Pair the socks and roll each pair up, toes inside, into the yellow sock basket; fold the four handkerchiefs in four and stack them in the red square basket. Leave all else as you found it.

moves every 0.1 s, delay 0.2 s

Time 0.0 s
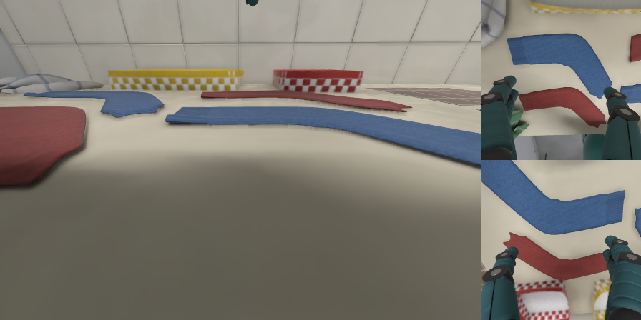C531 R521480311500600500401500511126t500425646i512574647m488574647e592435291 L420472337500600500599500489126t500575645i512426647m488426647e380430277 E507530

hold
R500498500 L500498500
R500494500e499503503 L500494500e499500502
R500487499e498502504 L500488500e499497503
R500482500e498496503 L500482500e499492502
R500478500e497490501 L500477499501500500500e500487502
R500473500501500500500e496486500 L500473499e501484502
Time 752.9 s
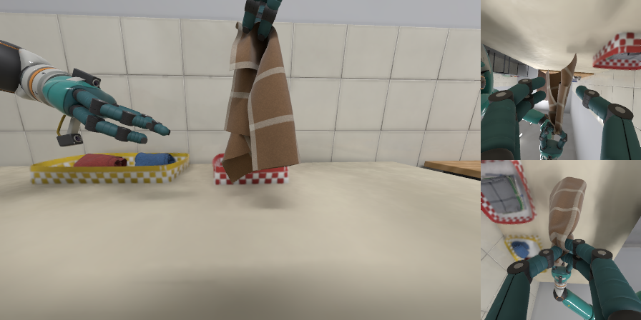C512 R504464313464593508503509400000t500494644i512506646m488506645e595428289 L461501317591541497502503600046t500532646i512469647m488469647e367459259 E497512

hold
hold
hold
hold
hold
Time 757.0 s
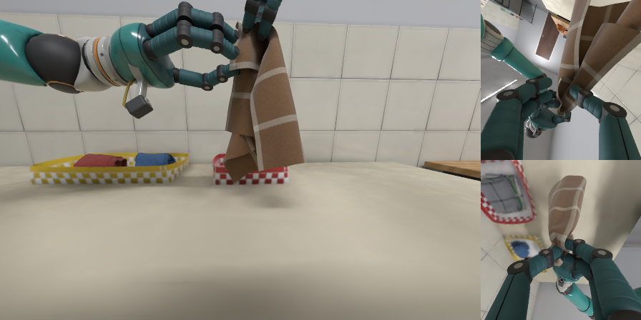C512 R504464313464593508503509400000t500494644i512506646m488506645e595428289 L494477311600498496505536593026t500522645i512479647m488479646e375469272 E497512

L505500500e504501504
Le502500502
hold
Lt500497500i500504500m500503500
Lt500496500i500505500m500504500
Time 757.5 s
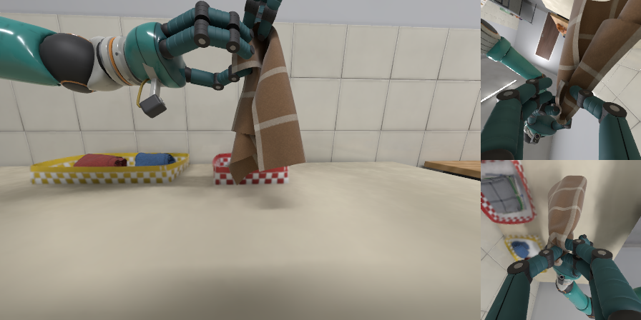C512 R504464313464593508503509400000t500494644i512506646m488506645e595428289 L498477311600498496505536593026t500522645i512479647m488479646e377470275 E497512

Li500505500m500504500
L500500500t500496500i500505500m500504500
Lt500496500i500505500m500504500
Lt500496500i500505500m500504500
Lt500496500i500505500m500504500
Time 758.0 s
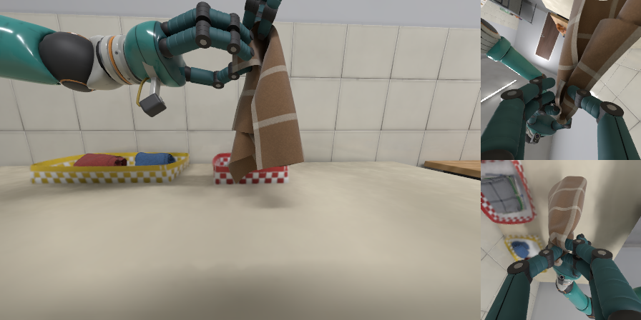C512 R504464313464593508503509400000t500494644i512506646m488506645e595428289 L498476311600498496505536593017t500518645i512484647m488483646e377469275 E497512

Lt500496500i500505500m500504500
Lt500496500i500505500m500504500
Lt500496500i500505500m500504500
Lt500496500i500505500m500505500
Lt500496500i500505500m500505500
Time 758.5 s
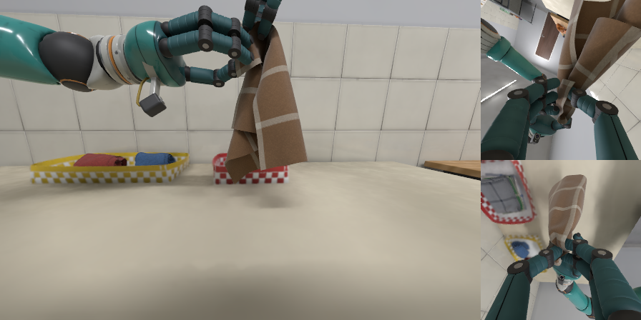C512 R504464313464593508503509400000t500494644i512506646m488506645e595428289 L498476311600498496505536593005t500512645i512491647m488489646e377469275 E497512

Lt500496500i500506500m500505500
Lt500496500m500505500
Lt500495500m500505500
Lt500494500m500505500
Lt500496499i500505498m500503499
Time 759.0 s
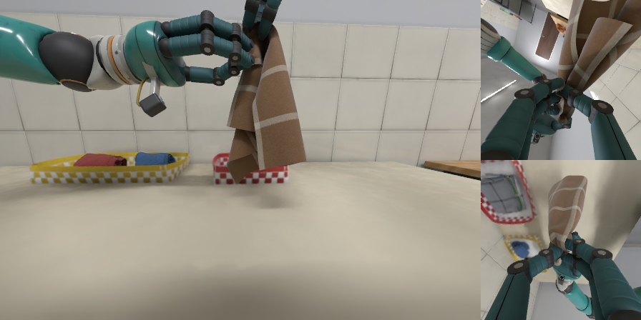C512 R504464313464593508503509400000t500494644i512506646m488506645e595428289 L498476311600498496505536593000t500508646i512496648m488495647e377469275 E497512

Lt500491496i500509496m500508497
Lt500486492i500513493m500512494
Lt500484491i500514493m500513493
Lt500485492m500513494
Li500512494
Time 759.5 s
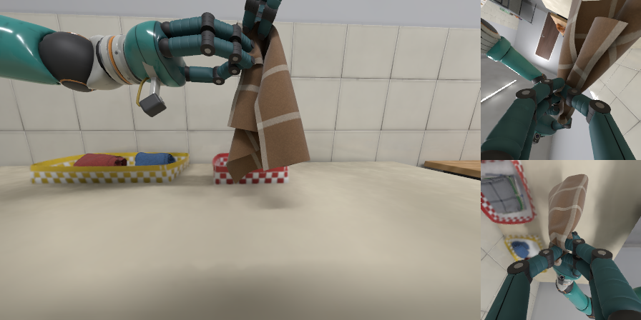C512 R504464313464593508503509400000t500494644i512506646m488506645e595428289 L498476311600498496505536593000t500506646i512498648m488496648e377469275 E497512

hold
hold
hold
hold
hold
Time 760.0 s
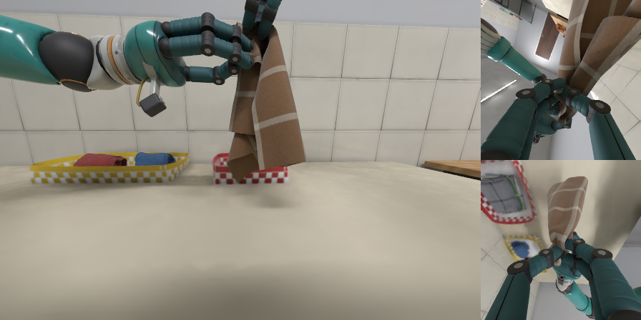C512 R504464313464593508503509400000t500494644i512506646m488506645e595428289 L498476311600498496505536593000t500505646i512498647m488497647e377469275 E497512

hold
hold
hold
hold
hold
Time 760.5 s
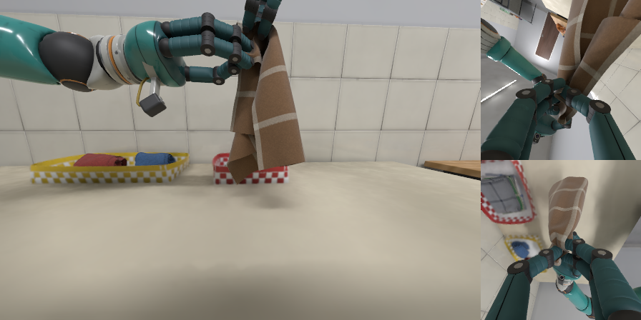C512 R504464313464593508503509400000t500494644i512506646m488506645e595428289 L498476311600498496505536593000t500505646i512498647m488497647e377469275 E497512

hold
hold
hold
hold
hold
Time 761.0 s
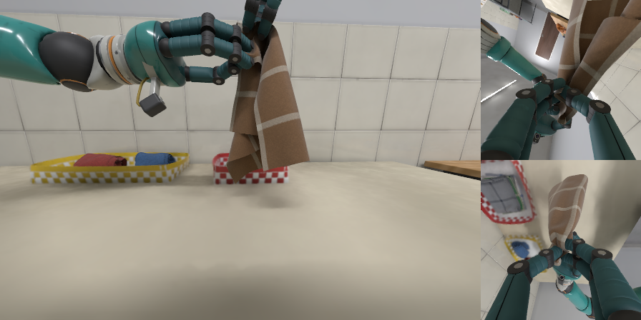C512 R504464313464593508503509400000t500494644i512506646m488506645e595428289 L498476311600498496505536593000t500505646i512498647m488497647e377469275 E497512

hold
hold
hold
hold
hold
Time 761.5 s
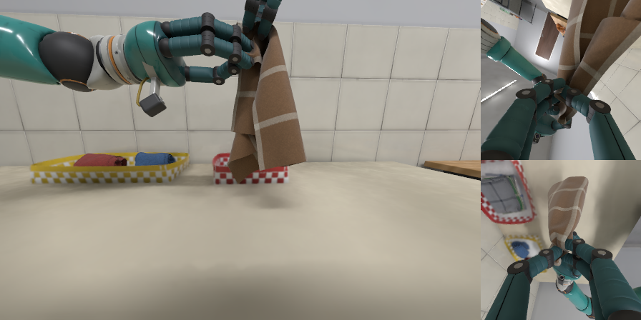C512 R504464313464593508503509400000t500494644i512506646m488506645e595428289 L498476311600498496505536593000t500505646i512498647m488497647e377469275 E497512

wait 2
R502496501500500507500 L499494500500500506500
R504493501499500513500 L497488500499500513500
R506492501499500516500 L497485501499500516500
R504492502499500516500 L497486501499500516500
R503492502499500516500e522510487 L496486501499500516500
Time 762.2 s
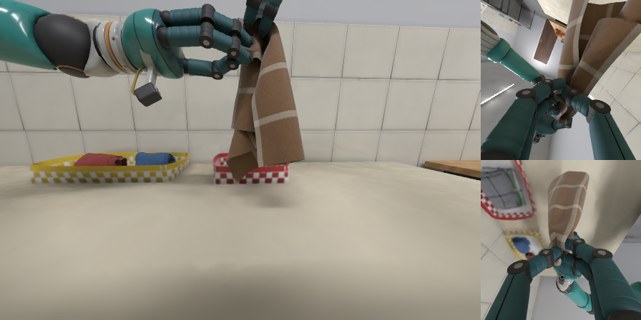C512 R505462314456589507502509400000t500494644i512506646m488506645e599430287 L498474311600507496501537593000t500505646i512499647m488497647e377461274 E497512

R503493502499500516500e521511487 L496486501499500516500
R503494501500500516500 L497486501500500516500
R503494501499500516500 L498486501500500516500
R503494501499499515500 L497486501499500516500
R502495502499500515500 L497486501499500516500
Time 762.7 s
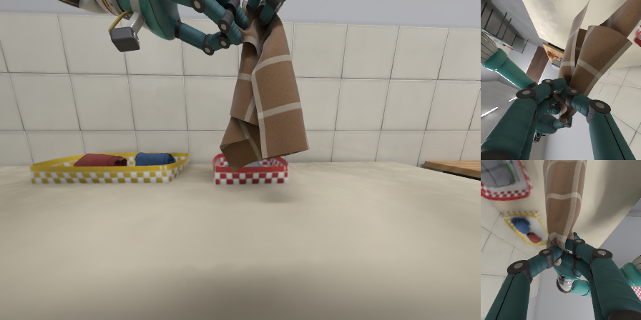C512 R506458314432573507499508400000t500494644i512506646m488506645e611437281 L496467312594535496491537592000t500505646i512499647m488497648e380441271 E497512

R501495501499500516500 L497486501499500516500
R501496501499500515500 L497487501499500515500
R501498501500500509500t500502499i500499499m500499499 L498492501499500509500
Rt500490501i500510500m500510501 L500497500500500503500
Rt500481502i500518501m500518501 L500500500
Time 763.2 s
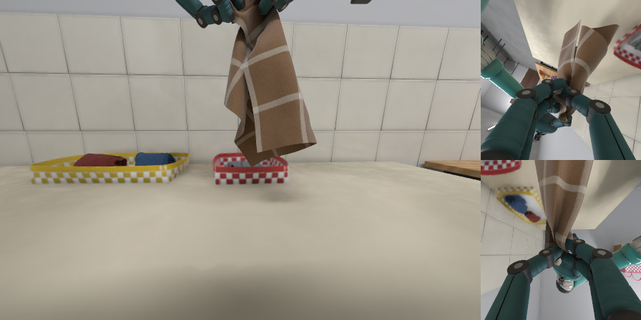C512 R506455315414551505497506400000t500494644i512506646m488506645e619444276 L494461312580560495480534592000t500505646i512499647m488497648e388426270 E497512

R500499500t500480502i500518501m500518501
Rt500488501i500512501m500512501
Ri500505500
hold
R502501500 L500500500500500501500
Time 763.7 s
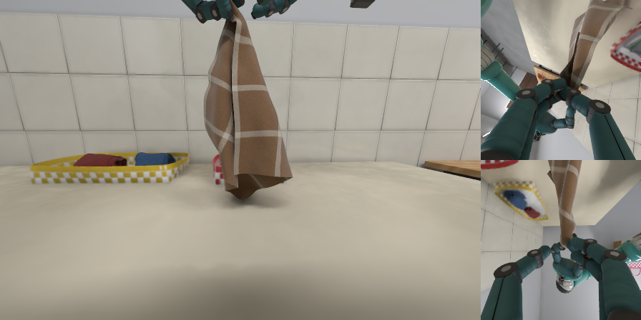C512 R507454315413548505497506400032t500475646i512524647m488524646e619445275 L493460312579562495479534592000t500505646i512499647m488497648e388425270 E497512

R511501501 L499498500501501502500
R522502502e511500484 L499496500502502503500
R527502502 L499495500503502504500
R527502501 L499494500504502506500
R527502502 L499493501504503506500
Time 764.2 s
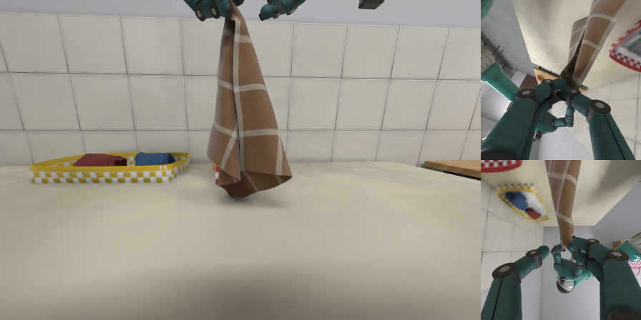C512 R511455316413548506497506400034t500474646i512525646m488525647e622445272 L493459312577564495480532593000t500505646i512499647m488497648e389424270 E497512

R526504502 L499493501504504507500e507496504
R520512502499499501500 L499493501505504507500e506499506
R514521501 L498493501505503507500e506500506
R512529501499498501500 L498492501505504507500e507500506
R513534500499497502500 L498492500505504508500e508499506
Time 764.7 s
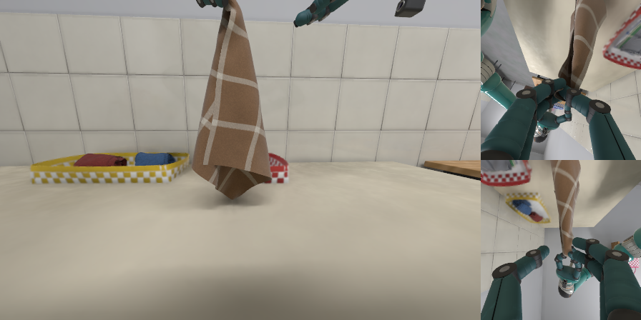C512 R525457316412548505498506400034t500474646i512525646m488525647e627446262 L492456313569573496482522596000t500505646i512499647m488497648e392421271 E497512

R515538500 L499492500505503508500e509496505
R516541500499498502500 L499493501505503507500e509496505
R516542500499497502500 L499493500504504507500e509496505
R515541501499497502500 L498493501504503507500e509496504
R512532500e503512499 L499494501503502505500e507497503
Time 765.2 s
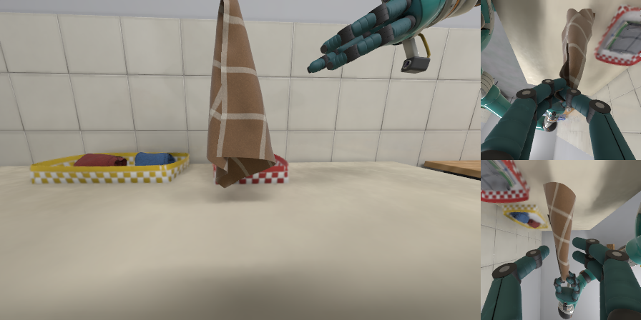C512 R532475317411545501501504400034t500474646i512525646m488525647e630450258 L491452313558581499486511598000t500505646i512499647m488496648e396420274 E497512

R509523500500498501500e504518500 L499496500502502504500e504499502
R507518500e504521500 L499498500502502503500e504499502
R507518500e504524499 L500498500502502503500
R508520500499499501500e504526499 L500497500502502503500e504499502
R509522500e504527499 L500496500503502503500
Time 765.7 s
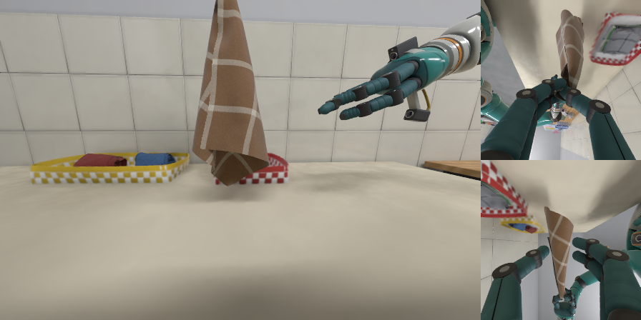C512 R538491317409542497505504400034t500474646i512525646m488525647e632458257 L490450314550586501490505599000t500505646i512500647m488496648e400419276 E497512

R506515500e502518499 L499498501502501502500
R502506500
R500501500500500500500
hold
R500500500
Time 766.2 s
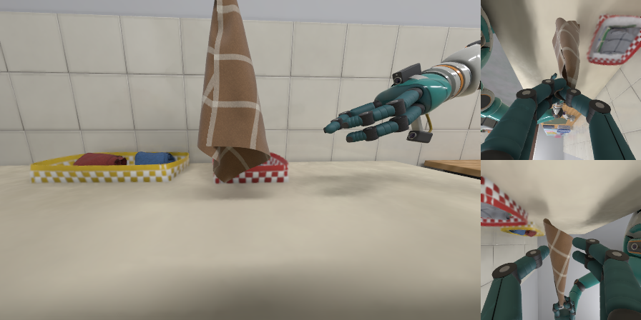C512 R541499317409541496506503400034t500474646i512525646m488525647e633467256 L490448314547588503492501600000t500505646i512500647m488496648e401418276 E497512

hold
hold
hold
hold
hold
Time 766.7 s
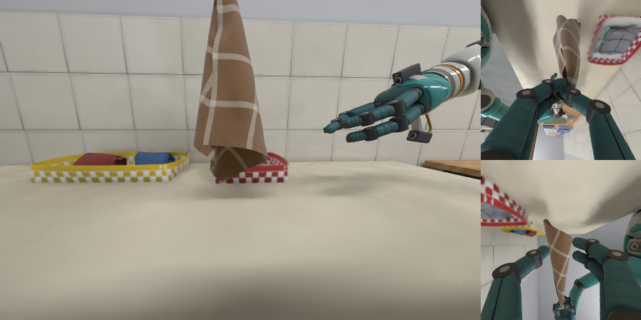C512 R541499317409541496506503400034t500474646i512525646m488525647e633467256 L490448314547588503492501600000t500505646i512500647m488496648e401418276 E497512

hold
hold
hold
hold
hold
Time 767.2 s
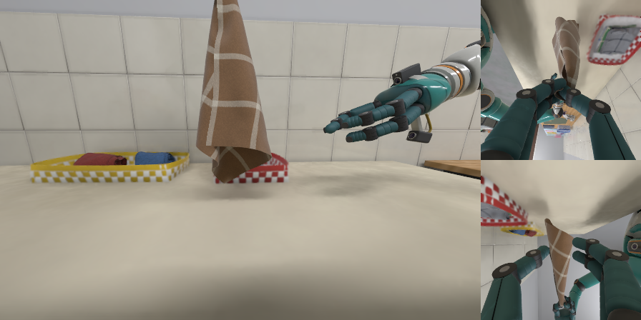C512 R541499317409541496506503400034t500474646i512525646m488525647e633467256 L490448314547588503492501600000t500505646i512500647m488496648e401418276 E497512

hold
hold
hold
hold
hold
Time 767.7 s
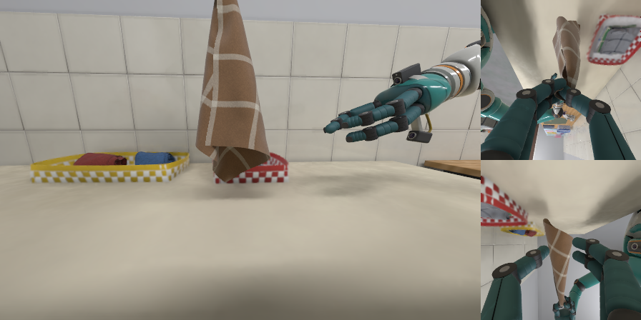C512 R541499317409541496506503400034t500474646i512525646m488525647e633467256 L490448314547588503492501600000t500505646i512500647m488496648e401418276 E497512

hold
L500500500502503501500
L500500500504506501500
L500500500505507501500
L500500499506508501500
L500500499506509501500
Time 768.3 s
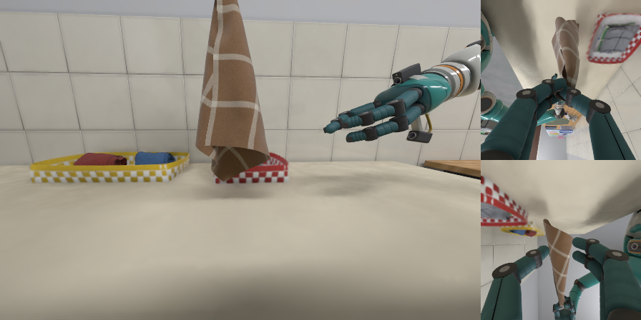C512 R541499317409541496506503400034t500474646i512525646m488525647e633467256 L490448314546589503496498600000t500505646i512500647m488496648e401418276 E497512

L500500500506509501500
L499500500506509501500
L499500500507510501500
L499500500507511501500
L500500500507511502500
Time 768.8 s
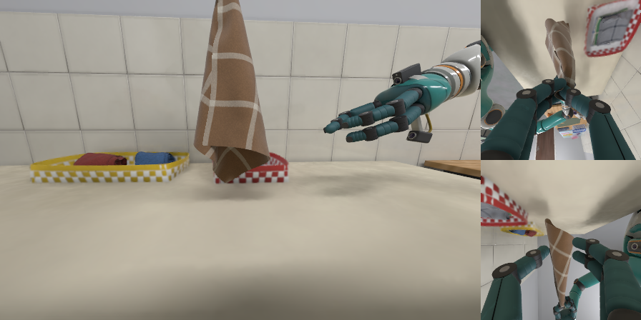C512 R541499317409541496506503400034t500474646i512525646m488525647e633467256 L490448314546589506512487598000t500505646i512500647m488496648e401419277 E497512

L500500500508511502500
L500501500508512502500
L499501500508513502500
L499500500508513502500
L500499500509513502500
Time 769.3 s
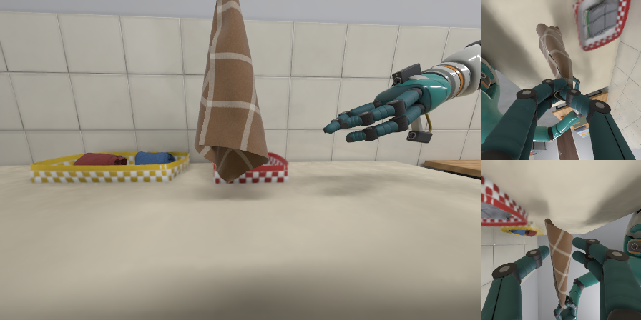C512 R541499317409541496506503400034t500474646i512525646m488525647e633467256 L489448314544589509533475591000t500505645i512500647m488496648e401420277 E497512

L500500499509513503500
L500500499509514503500
L499501500508514503500
L499501500508515504500
L500500500509515504500
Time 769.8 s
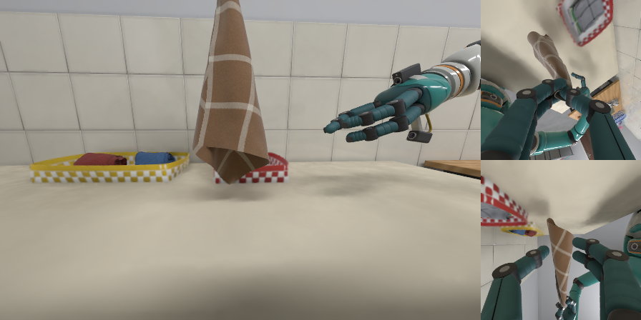C512 R541499317409541496506503400034t500474646i512525646m488525647e633467256 L489448314543589513555463575000t500505645i512500647m488496648e401421278 E497512

L500500500509515504500
L499500500509515504500
L499500500509515504500
L500500499508515504500e500499500
L500501499508516504500
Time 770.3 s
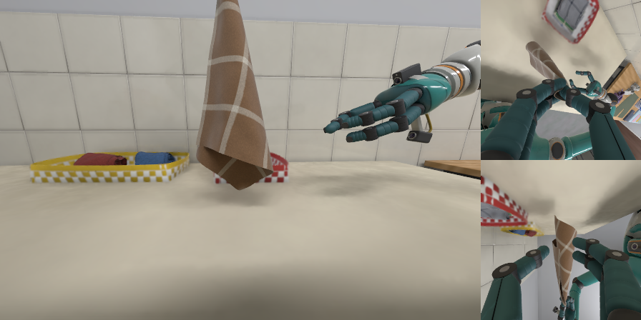C512 R541499317409541496506503400034t500474646i512525646m488525647e633467256 L489448314540590516576458550000t500505645i512500647m488496648e401422279 E497512

L499500500509516505500
L499501500509516505500
L500500500508516505500
L499500500508516505500
L499500500508517505500
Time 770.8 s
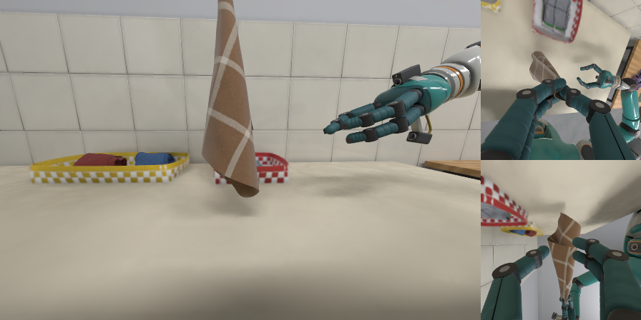C512 R541499317409541496506503400034t500474646i512525646m488525647e633467256 L488449314538591519589459519000t500505645i512500647m488496648e401423280 E497512

L500500500508517506500
L500500500508516506500
L500500500508516506500e501498500
L499500500507516506500
L499500500507516506500
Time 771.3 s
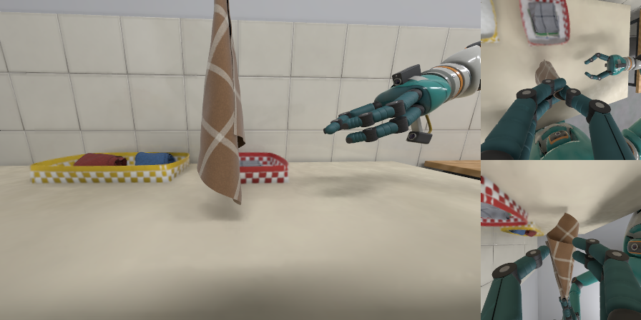C512 R541499317409541496506503400034t500474646i512525646m488525647e633467256 L488449314534591521594468485000t500505645i512499647m488496648e403424281 E497512

L500501500507517506500
L500500499507517506500
L499500499506516506500
L499500500506515506500
L500501501506515506500
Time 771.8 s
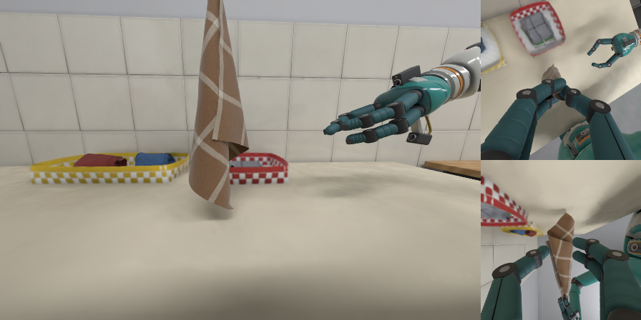C512 R541499317409541496506503400034t500474646i512525646m488525647e633468256 L488449314531592524587483453000t500505645i512499647m488496648e404424282 E497512

L500501500506516506500
L500500500506516506500
L499500500505515506500e502497499
L499500500505515506500
L499500500505514506500
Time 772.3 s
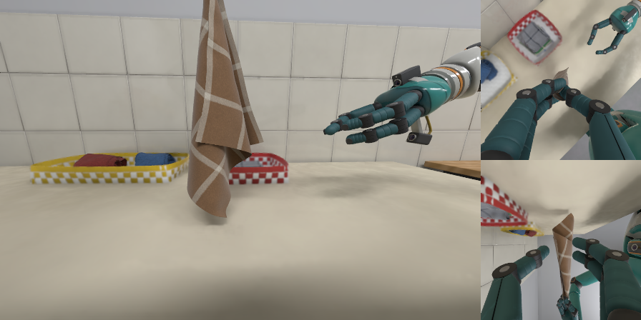C512 R541499317409541496506503400034t500474646i512525646m488525647e633468256 L487449314528593526571498429000t500505645i512499647m488496648e405425283 E497512

L500500500505514506500
L500500500504514506500
L500500499504514506500
L500501500504513505500
L500500500504513505500
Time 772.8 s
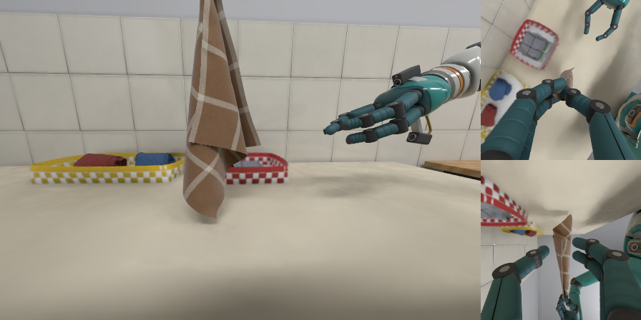C512 R541499317409541496506503400034t500474646i512525646m488525647e633468256 L487449314524593527549512413000t500505645i512499647m488496648e406424284 E497512

L499500500504513505500
L499500500503512505500
L500500500503511505500
L500500500503511505500
L500500500503510505500
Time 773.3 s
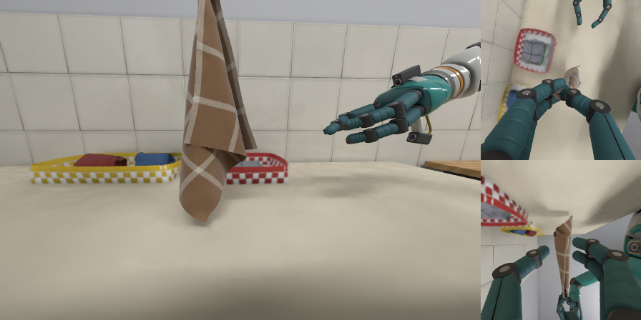C512 R541499317409541496506503400034t500474646i512525646m488525647e633468256 L487449314522594528525522406000t500505645i512499647m488496648e407425285 E497512

L500500500502510504500
L500500500502510504500
L499500500502509504500
L500500500502508504500
L500500500501507503500
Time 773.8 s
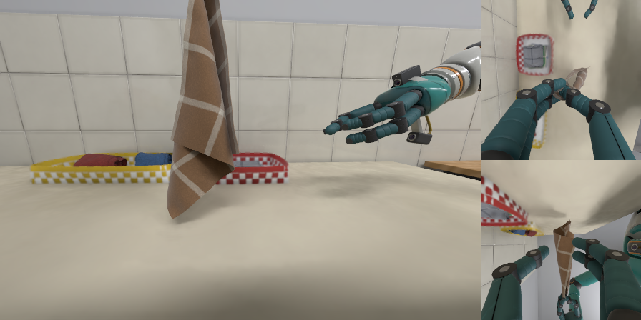C512 R541499317409541496506503400034t500474646i512525646m488525647e633468256 L486449314520594528504528404000t500505645i512499647m488496648e409425286 E497512

L500500500501504502500
hold
hold
hold
hold
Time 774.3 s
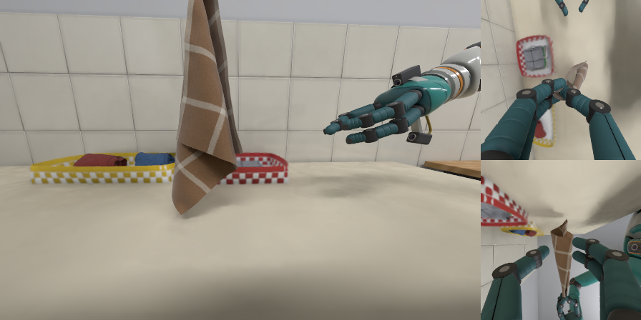C512 R541499317409541496506503400034t500474646i512525646m488525647e633468256 L486449314518594529494530405000t500505645i512499647m488496648e410425286 E497512

hold
hold
hold
hold
hold
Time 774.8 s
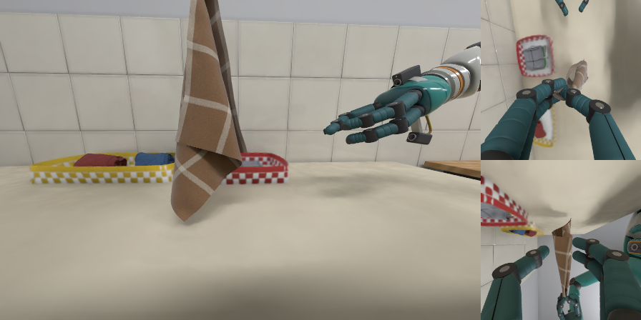C512 R541499317409541496506503400034t500474646i512525646m488525647e633468256 L486449314518594529494530405000t500505645i512499647m488496648e410425286 E497512

hold
hold
hold
hold
hold
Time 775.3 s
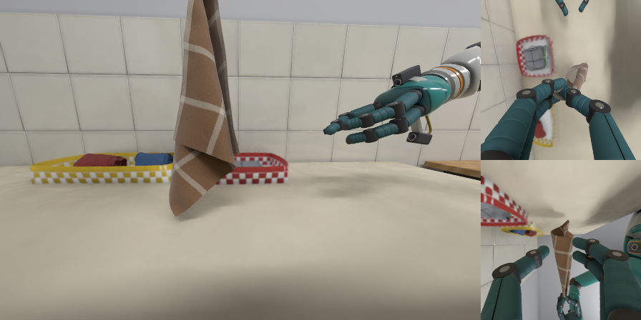C512 R541499317409541496506503400034t500474646i512525646m488525647e633468256 L486449314518594529494530405000t500505645i512499647m488496648e410425286 E497512

hold
hold
hold
hold
hold
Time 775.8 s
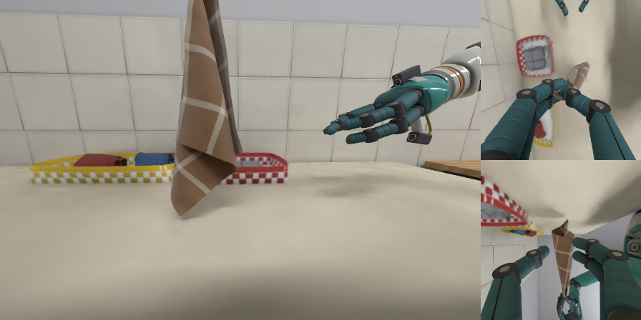C512 R541499317409541496506503400034t500474646i512525646m488525647e633468256 L486449314518594529494530405000t500505645i512499647m488496648e410425286 E497512

hold
hold
hold
hold
hold
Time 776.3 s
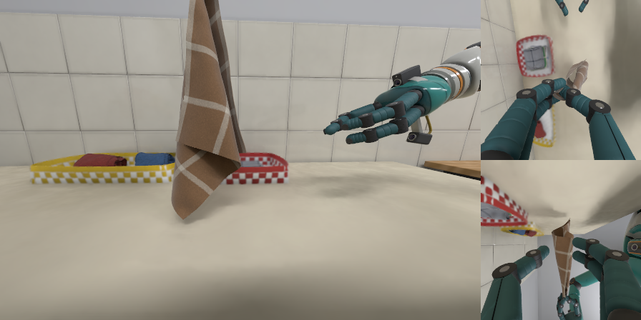C512 R541499317409541496506503400034t500474646i512525646m488525647e633468256 L486449314518594529494530405000t500505645i512499647m488496648e410425286 E497512

hold
hold
hold
hold
hold
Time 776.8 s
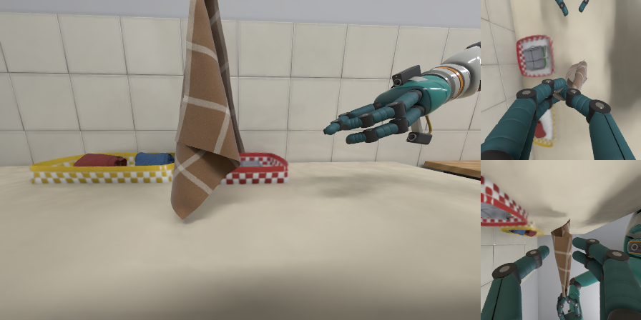C512 R541499317409541496506503400034t500474646i512525646m488525647e633468256 L486449314518594529494530405000t500505645i512499647m488496648e410425286 E497512

hold
hold
hold
hold
hold
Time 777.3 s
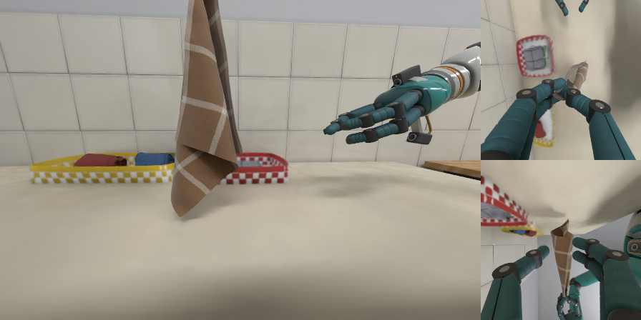C512 R541499317409541496506503400034t500474646i512525646m488525647e633468256 L486449314518594529494530405000t500505645i512499647m488496648e410425286 E497512

hold
hold
hold
L499500500500498502500
L499500499499497504500
L500500499499495505500
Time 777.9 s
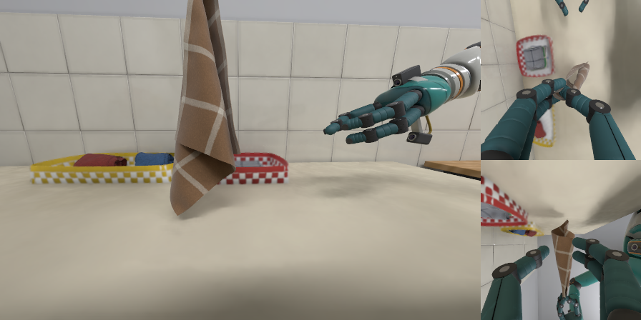C512 R541499317409541496506503400034t500474646i512525646m488525647e633468256 L486449314518594529494530405000t500505645i512499647m488496648e410425286 E497512

L500500499500494506500e511490498
L500501500500494507500
L500500499499494508500
L500500500499493508500
L500501500499492509500
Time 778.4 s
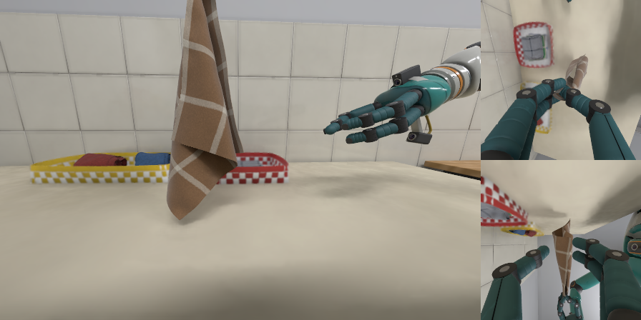C512 R541499317409541496506503400034t500474646i512525646m488525647e633468256 L486450313505596528500529404000t500505645i512499647m488496648e415422286 E497512

L499501499499491509500e517487496
L499501499499491510500e516483492
L499500499500492510500
L500500500500492510500
L500501500499491509500
